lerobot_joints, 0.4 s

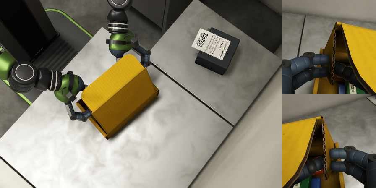R joints -11 -16 90 73 -29 37, 512 -111 921, 81 -4 -59, -12 -99 -11, 0, tips 0 -8 129, 12 8 129, -12 8 129. L joints -7 -11 85 74 -45 30, 535 85 922, 80 -15 -59, -10 -99 11, 0, tips 0 9 129, 12 -8 129, -12 -7 129. Torso joints 808. Base. Camera 764 -189 2030, -16 19 -97, 76 65 1
{"right_j1.pos": -11.3, "right_j2.pos": -16.2, "right_j3.pos": 89.6, "right_j4.pos": 72.9, "right_j5.pos": -28.6, "right_j6.pos": 36.9, "right_grip.pos": 0, "right_thumb_x.pos": 0.0, "right_thumb_y.pos": -7.6, "right_thumb_z.pos": 128.7, "right_index_x.pos": 11.5, "right_index_y.pos": 8.5, "right_index_z.pos": 128.8, "right_middle_x.pos": -11.5, "right_middle_y.pos": 8.0, "right_middle_z.pos": 129.0, "left_j1.pos": -6.7, "left_j2.pos": -10.6, "left_j3.pos": 84.8, "left_j4.pos": 74.0, "left_j5.pos": -44.9, "left_j6.pos": 29.6, "left_grip.pos": 0, "left_thumb_x.pos": 0.0, "left_thumb_y.pos": 8.7, "left_thumb_z.pos": 128.7, "left_index_x.pos": 11.5, "left_index_y.pos": -7.6, "left_index_z.pos": 129.2, "left_middle_x.pos": -11.5, "left_middle_y.pos": -7.0, "left_middle_z.pos": 129.5, "t1.pos": 807.7, "forward.pos": 0.0, "left.pos": 0.0, "turn_left.pos": 0.0}

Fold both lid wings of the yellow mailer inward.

{"right_j1.pos": -3.2, "right_j2.pos": -13.4, "right_j3.pos": 68.6, "right_j4.pos": 109.1, "right_j5.pos": -47.5, "right_j6.pos": -19.8, "right_grip.pos": 0, "right_thumb_x.pos": 0.0, "right_thumb_y.pos": 4.1, "right_thumb_z.pos": 119.5, "right_index_x.pos": 11.5, "right_index_y.pos": -1.8, "right_index_z.pos": 124.7, "right_middle_x.pos": -11.5, "right_middle_y.pos": -0.1, "right_middle_z.pos": 124.6, "left_j1.pos": 2.6, "left_j2.pos": -5.8, "left_j3.pos": 61.6, "left_j4.pos": 95.6, "left_j5.pos": -63.3, "left_j6.pos": -14.9, "left_grip.pos": 0, "left_thumb_x.pos": 0.0, "left_thumb_y.pos": -3.1, "left_thumb_z.pos": 120.3, "left_index_x.pos": 11.5, "left_index_y.pos": 2.0, "left_index_z.pos": 125.1, "left_middle_x.pos": -11.5, "left_middle_y.pos": 2.3, "left_middle_z.pos": 124.9, "t1.pos": 807.3, "forward.pos": 0.0, "left.pos": 0.0, "turn_left.pos": 0.0}
